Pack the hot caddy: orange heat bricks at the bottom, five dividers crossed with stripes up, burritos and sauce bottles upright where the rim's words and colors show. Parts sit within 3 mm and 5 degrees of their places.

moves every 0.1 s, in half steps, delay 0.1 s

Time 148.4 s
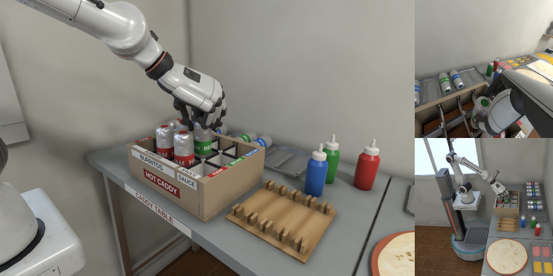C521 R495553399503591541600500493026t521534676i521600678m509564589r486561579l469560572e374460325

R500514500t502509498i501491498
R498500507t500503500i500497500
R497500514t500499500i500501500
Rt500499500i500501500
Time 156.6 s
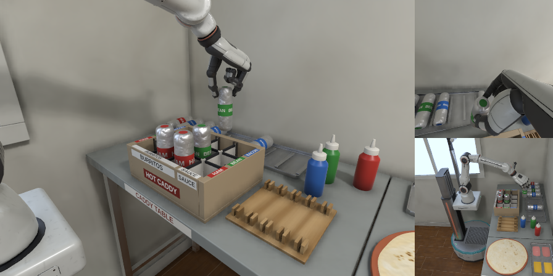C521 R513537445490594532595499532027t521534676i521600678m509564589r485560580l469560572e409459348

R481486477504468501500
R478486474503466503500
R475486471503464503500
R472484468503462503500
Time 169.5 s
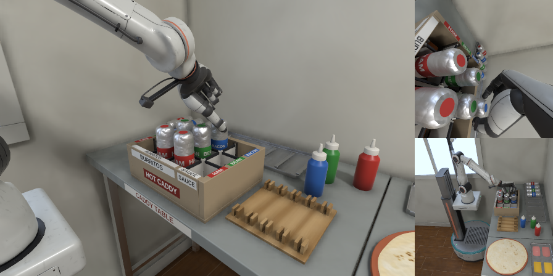C521 R505552414561577518472500596036t522527676i522606678m509562603r486558589l469556580e393457335

R506448550499490504500t500502500i500498500r500500504l500500504
R510480577497486508500t500504499i500496499r500500501l500500501
R513508594497482508500t499499500i499500500
R513526599497480508500
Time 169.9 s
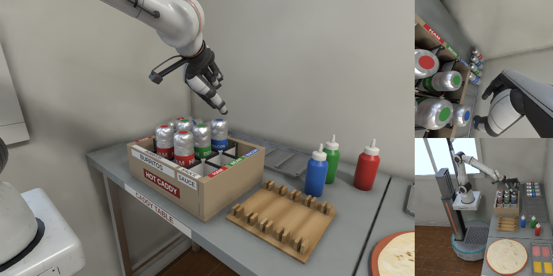C521 R506545426556580520465501594029t522531676i522602678m509561605r486557594l469555585e397457337

R511530598498480507500t500498501
R510534596498482507500
R511538595498482507500
R511540592498482507500
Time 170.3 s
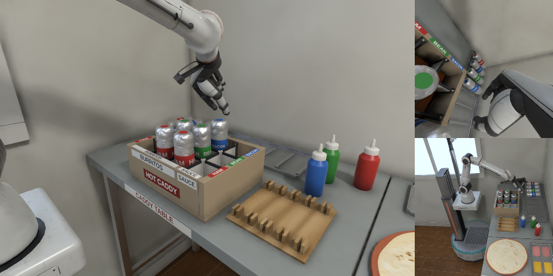C521 R509552448548584524452501588032t521529677i521604678m509561605r486557594l469555584e414461349

R511542595498482507500
R511542595500482506500
R511544592500482506500
R510544591498482507500
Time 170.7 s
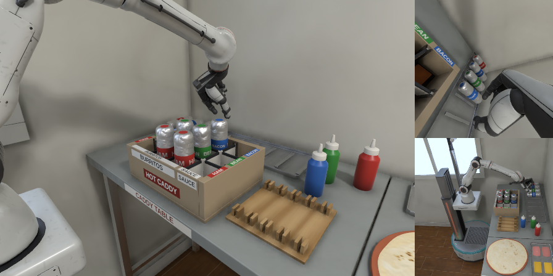C521 R511562469539588528441501581032t521529677i521604678m509561605r486557594l469555584e430470364

R510546591497482506500
R510544588499482504500
R510542585499484504500
R509534569499488504500
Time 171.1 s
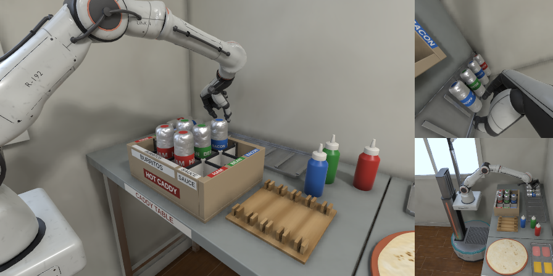C521 R513572488531591529431501572032t521529677i521604678m509561605r486557594l469555584e442486379

R506528552500490503500
R504514527
R503504509
hold
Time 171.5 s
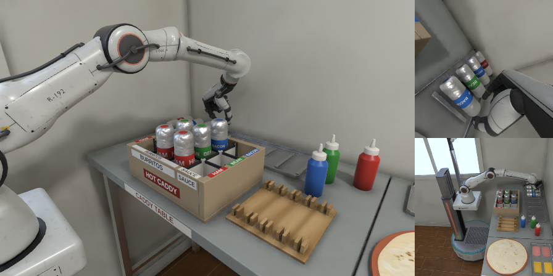C521 R514577498527592529427500568032t521529677i521604678m509561605r486557594l469555584e449503389

hold
hold
hold
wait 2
R500498497
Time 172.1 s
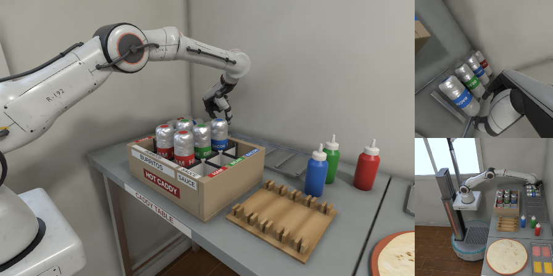C521 R514577498528591530427500568032t521529677i521604678m509561605r486557594l469555584e449502389

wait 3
R497520497500498500500
R497544497500496500500
R497558497
R499550499t500504500i500497500
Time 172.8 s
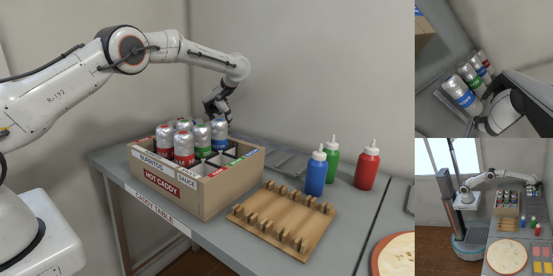C521 R514582498527591530426500567032t521529677i521604678m509561605r486557594l469555584e450504389

R499528499t500506500i500499500
R500512497t500506500
Rt500501500i500498500
Rt500505499i501492499m500500499r500500499l501500499
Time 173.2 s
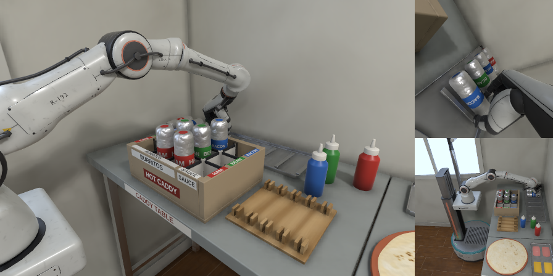C521 R514589498527591530426500567028t521533677i521604678m509561605r486557594l469555584e451506390

Rt501510498i502487498m500500496r500500496l501501496
Rt501514497i502484497m500500495
R497494497i501486497m500500495r500500496l501501496
R496474496t501514497i501485497m500500495r500500496l501501496
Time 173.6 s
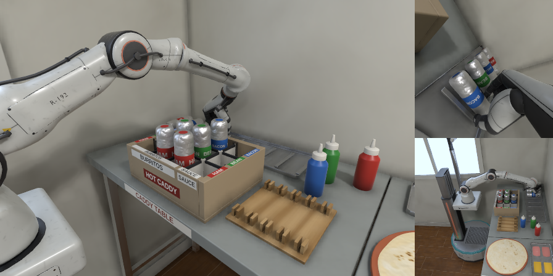C521 R514589498527591530426500567025t521535677i522601678m509561601r486557590l470556581e451506390

R492448491m500500496r500500496
R486426483m500500496r500501496l500501497
R481420477m500500496r500501496l500501497
R476422473m500500496r500501496l500501497
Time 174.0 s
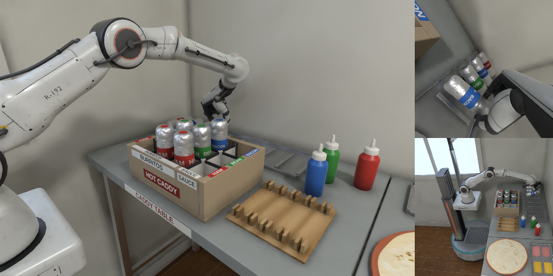C521 R512578495528591531426500567025t522535677i521601678m509562595r486558585l470557576e448500388

R474424470m500501496r500501496l500501497
R475422468
R478422469m500502498r499502498l500501498
R480422456500508500500
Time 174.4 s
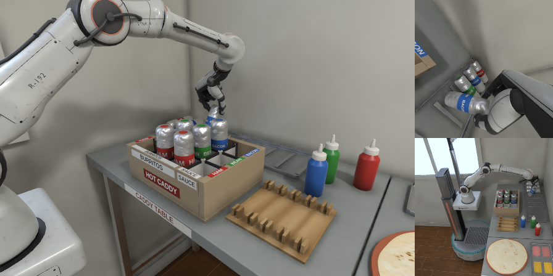C521 R507562490528591531426500567025t522535677i521600678m509563590r486559581l469559573e442488382

R481422440500516500500
R483426425501526499500m500501499r500502499
R486438416503532497500
R490450412501534496500
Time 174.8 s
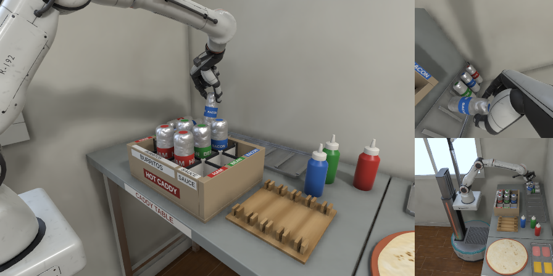C521 R503547476534590528437500577026t522535677i521600678m509564589r486561580l469559572e432474370

R492454411500534497500
R489458408500534497500
R485462406501534496500
R480468405500534494500
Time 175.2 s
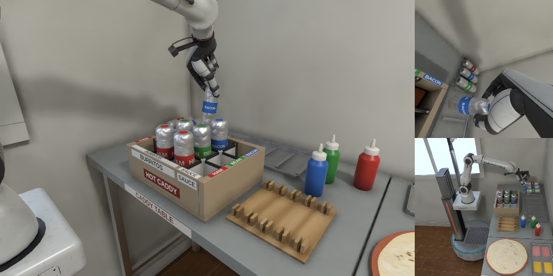C521 R502538456542589520459499591026t522535677i521600678m509565589r486561579l469559572e415462353

R478472405499532496500
R473480406499530496500
R469486410499526496500
R471496427497520497500
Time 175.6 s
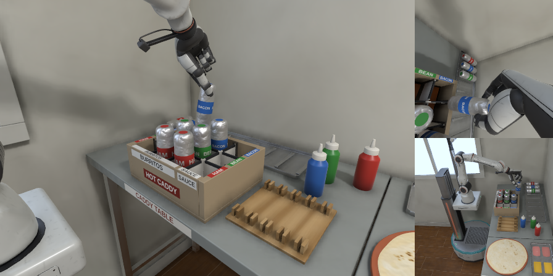C521 R497533436549587510481499598026t522535677i521600678m509565589r486561579l469559572e397457338

R480504450497512500500
R489506474497506500500
hold
hold
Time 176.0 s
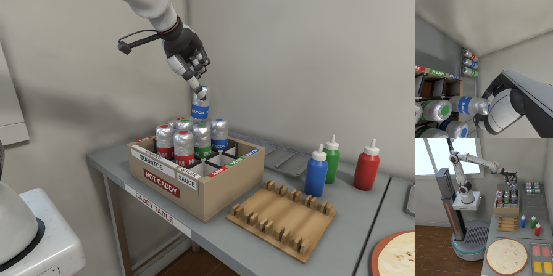C521 R493534426551586506489499599026t522535677i521600678m509565589r486561579l469559572e386457330

hold
hold
R497496497499500493500
R494496497499500484500
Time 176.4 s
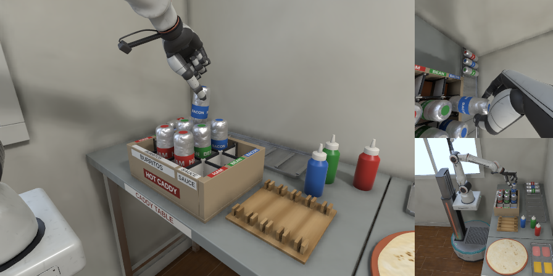C521 R493534427551586505489500599026t522535677i521600678m509565589r486561579l469559572e387457330

R492496497500500480500
R492496497500500483500
R494498497499500490500
hold
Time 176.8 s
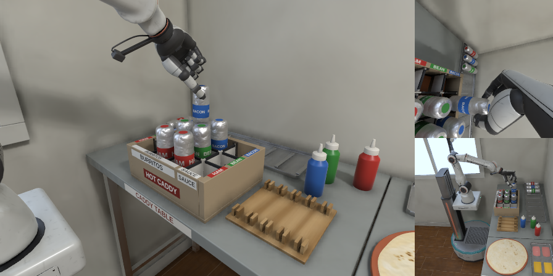C521 R492533426561579505489502599026t522535677i521600678m509565589r486561579l469559572e383458326

R501498499
hold
hold
hold
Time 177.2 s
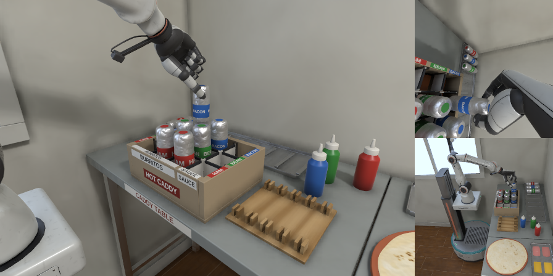C521 R492533426562579505489503599026t522535677i521600678m509565589r486561579l469559572e382458326

R501518499
R504542501
R504570501501500499500
R501580501
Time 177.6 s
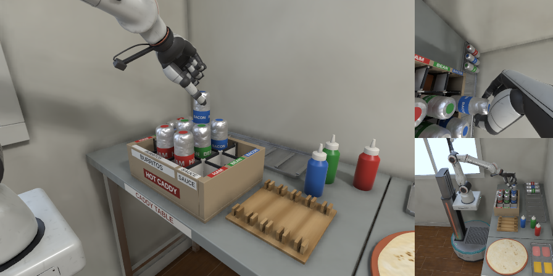C521 R493540427562579505489503599026t522535677i521600678m509565589r486561579l469559572e384458327

R497580497
R499562496
R499538496500500500500
R499514499t500510498i502490498
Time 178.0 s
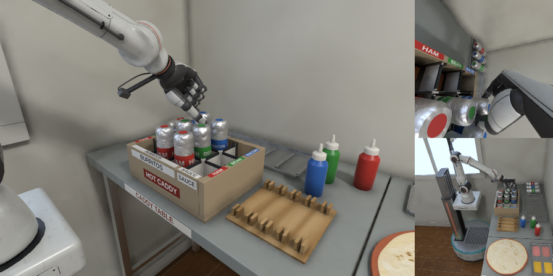C521 R493556426562578505490502599026t522535677i521600678m509565589r486561579l469559572e388457331

R496500499t500503499i501497499
R490498496t500499500i500501500
Rt500499500i499501500
Rt500499500i499502500
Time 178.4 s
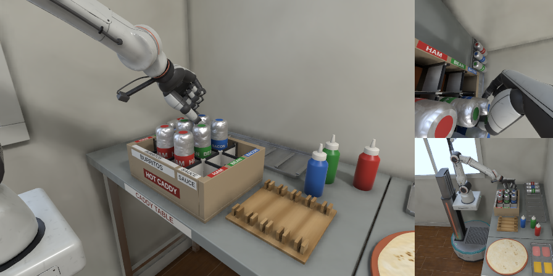C521 R492556426562578505490502599029t522533677i521602678m509565589r486561579l469559572e388457331

Rt500498500i500502500
Rt500493500i500505500m500499503r500499502l500499502
Rt499492500m500499508
Ri500502500m500499508r500497508l501497507
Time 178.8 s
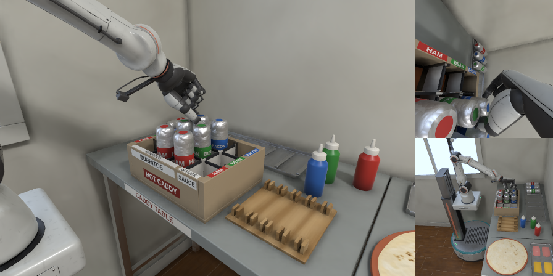C521 R492556426562578505490502599035t522529677i521606678m509564591r486561581l469559573e388457331

R499502499t500496500m500500509r500498505l501498505
Rt501500500m500499507r500496506l501497505
Rt500502500m500499507r500497505l501499506
hold
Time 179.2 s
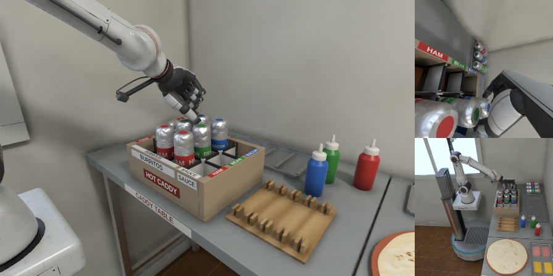C521 R492557426562578505490502599039t521524677i521607678m509563602r486557588l469555579e388457331

Rt500502500r500500503
Rr500501502l500500502
R500500500t501501500l500500501
R500504500r500501502
R500506500t500506500i500495500
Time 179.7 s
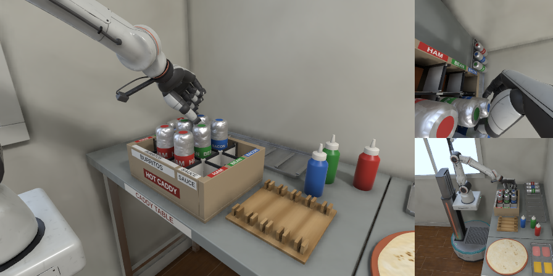C521 R492557426562578505490502599037t521526677i521607678m509562605r486556592l470555585e388457331

hold
Ri500495500
Rt501505500i500495500
Rt501500500i500495500
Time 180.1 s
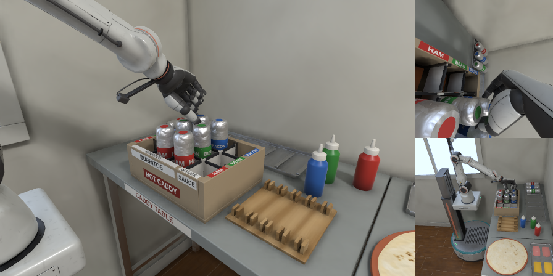C521 R492558426562578504490503599030t520531677i521602678m509562605r486557594l470555585e389457331

Rt501501500i500499500
Rt501506499i501495499m500500499r499500499l501501499
Rt501512498i501490498m500500495r500500496l501501496
Rt502515497i502487497
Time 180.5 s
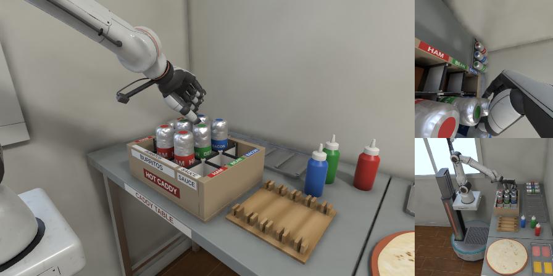C521 R492558426562578505490502599029t520531677i521600678m509562605r486557594l470555584e389457331

Rm500500495r500500496l501501496
Rt501514497i501487497m500500496r500500496l501501496
Rm500500496r500500496
Rm500500496r500501496l500501497
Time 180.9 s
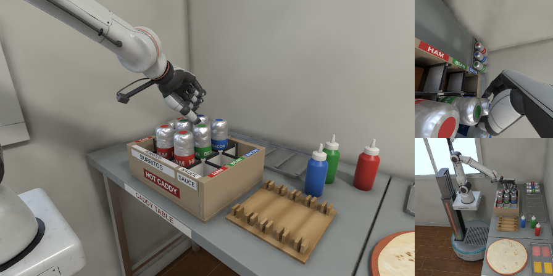C521 R492558426562578505490502599026t521534676i522599678m509562598r486557588l470557579e389457331

Rt502513498m500500496r500501496l500501497
Rm500500496r499501496l500501497
R500496500m500500496r499501496l500501497
R500492500
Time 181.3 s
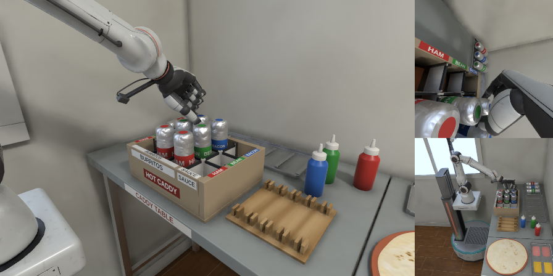C521 R492558426562578505490503599026t520534676i521599677m509562593r486558583l470558575e389457331

R500492500m500501497r500502498l500501498
R504494501
R506498500
R504500499t500514497m500501500r499502499
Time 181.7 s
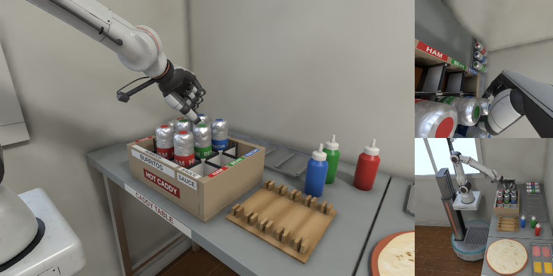C521 R492557427562579505490502599026t522534677i521599677m509563589r486559580l469559573e389457331

R501502499t500507499i501494499r500501500
R499502499t500499500i500499500m500499500r500499500
Ri500501500m500499500
R499500499t500498500i500501500
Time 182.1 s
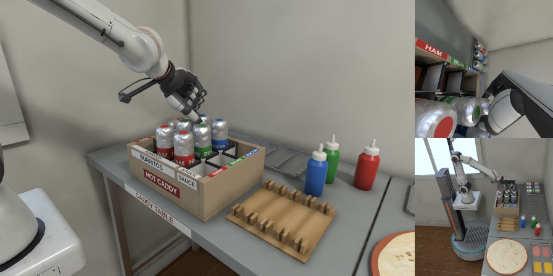C521 R493558427562578505490502599027t521533677i521600678m509564589r486560580l469560572e389457332

Rt500498500i500502500
Rt500497500i500502500
Rt500494500i500506500m500499506r500499503l501498505
Rt500496500i500506500m500499508r500498509l500498504
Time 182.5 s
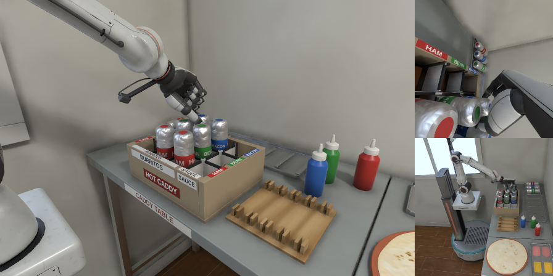C521 R493558427562578505490502599031t521530677i521603678m509563589r486559580l469560572e389457332

Ri500503500m500499509r500499507l501497508
R499486499m499500509r500499504l500499505
R500464500i500499500m499500508r500500503l500500504
R498440507501498501500t500502500m500500506r500500506l501499505
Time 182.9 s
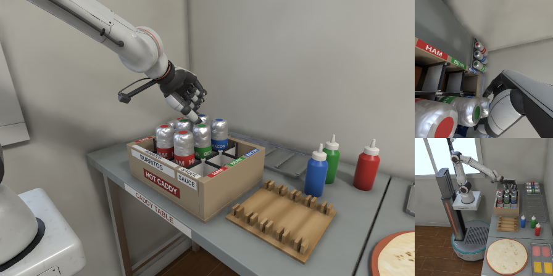C521 R493557427562578505490502599037t521526677i521608678m509561600r486557588l469556580e389457332

R497422523500496503500t501506500i501496500m500500502r500500504l501499503
R492432549500490503500t500503500i500498500m500501501r500500503l501499502
R486462580500484506500t500503500i500497500
R483496600498482507500t500499500
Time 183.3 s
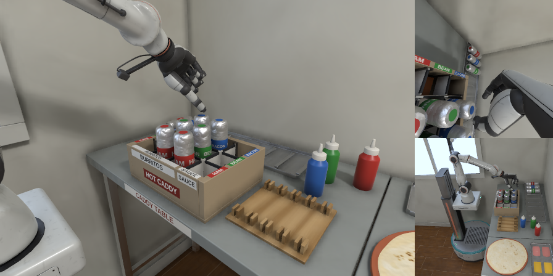C521 R491543433561579507486502599032t522530677i522605678m509561605r486557593l470555584e388457330

R483512606498480507500
R481522604501478507500
R481526604501478507500
R481530602501480507500
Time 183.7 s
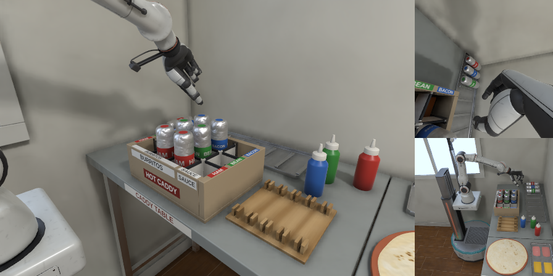C521 R488544455555582514472503596032t521529677i522604678m509562605r486557593l470555584e400457342

R481532602501480507500
R481536602501478507500
R481538602501478507500
R481538602501480507500
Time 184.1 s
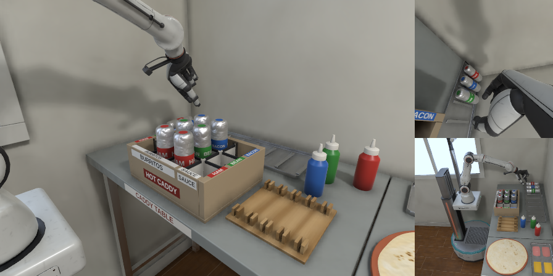C521 R484552478548586520458503591033t522529677i522604678m509562605r486557593l470555584e411462358

R481538599503480506500
R483540597503480506500
R481542599500480506500
R483542600500480506500
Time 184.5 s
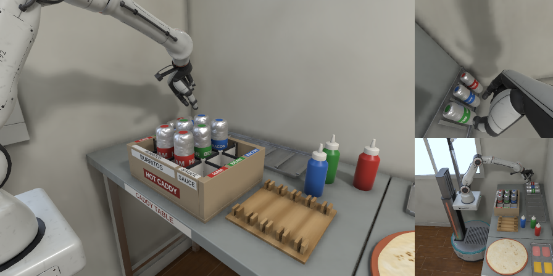C521 R480560500541588525445502584033t522529677i522604678m509562605r486557593l470555584e420472376

R483544600500480506500
R486542592501480504500
R486538583501482504500
R487532573501486504500
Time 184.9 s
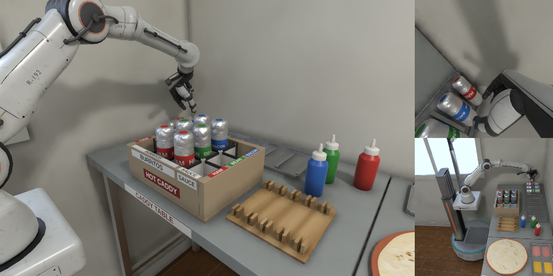C521 R476570521533590527434502575033t522529677i522604678m509562605r486557593l470555584e428489394

R491526559501488504500
R492522544503490503500
R497510523
hold
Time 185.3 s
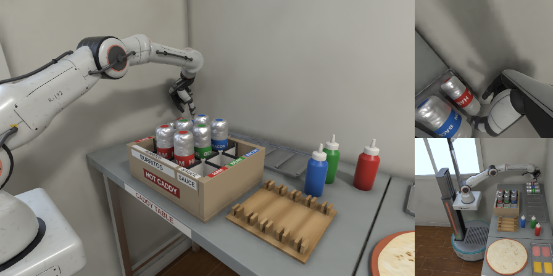C521 R473576535528592529427501568033t522529677i522604678m509562605r486557593l470555584e432509406

R500496497
hold
R500502497
R500522497
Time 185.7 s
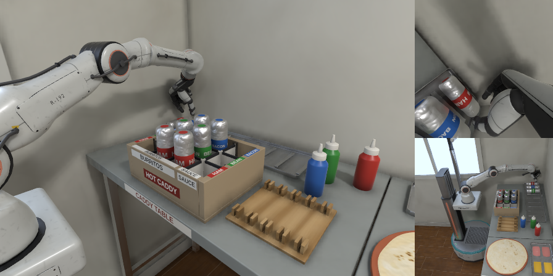C521 R473577536528591530427500568033t522529677i522604678m509562605r486557593l470555584e432511407

R501544496
R501556496
R501548496t500503500i500498500
R499530496t500505500i500496500
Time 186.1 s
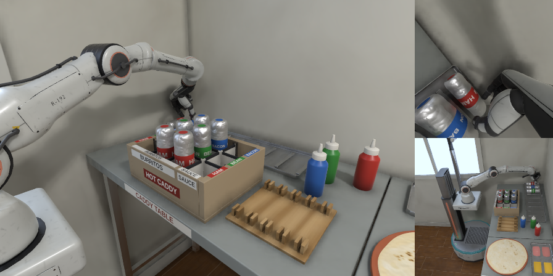C521 R473585536528591530427500568032t521530677i522604678m509562605r486557593l470555584e433512407

R500510497t500505500i499500500
Rt500500499i500499500
Rt501504499i501494499m500500499r499500499l500500499
Rt501509498i502488498m500499495r500500496l500500496
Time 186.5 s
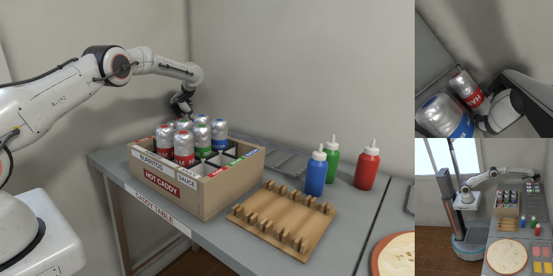C521 R473589536528591530427500568029t521533677i521604678m509562605r486557593l470555584e433513408

Rt501513498i501486498l501501496
Rm500500495r500500496l501501496
Rt501513498i501488498m500500495r500500496l501501496
R500496494r500500496
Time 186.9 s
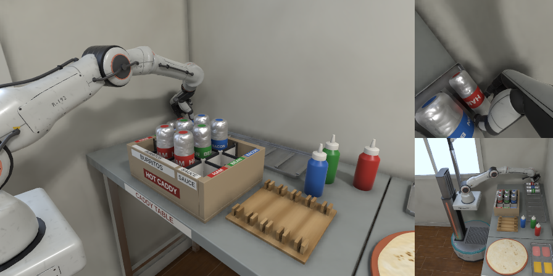C521 R473589536528591530427500568025t522534676i522601678m509561600r486557589l470556580e433513408

Ri501488497m500500496r500501496l500501497
Rm500500496r500501496l500501497
hold
Rm500500496r499501497l500501497
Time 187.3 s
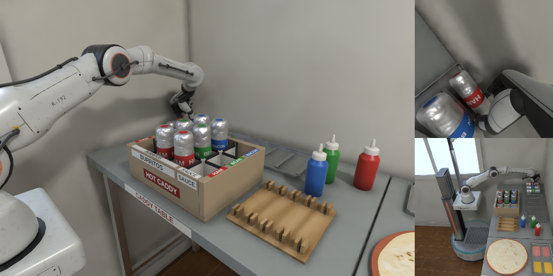C521 R473589535528591530427500568025t522535676i521601678m509562594r486557584l470557576e433512407

hold
R499480496m500501497r499502498l500501498
R494454491
R488430484t500513497m500502499r500502499l500501499
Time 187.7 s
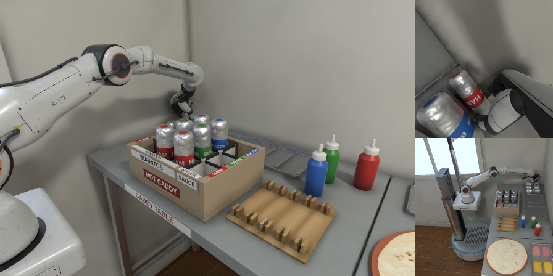C521 R473588535528591530427500568025t522535676i521601677m509562590r486558581l469559573e433512407

R479418476
R475416471i502488498r500502499
R474416467
R472418466
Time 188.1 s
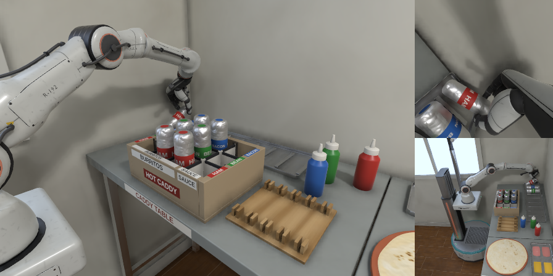C521 R470573531528591531427500568026t522535676i521601677m509564589r486560580l469560572e429500402

R475418466
R479424459499508501500
R484438440499522501500
R487450426500532500500
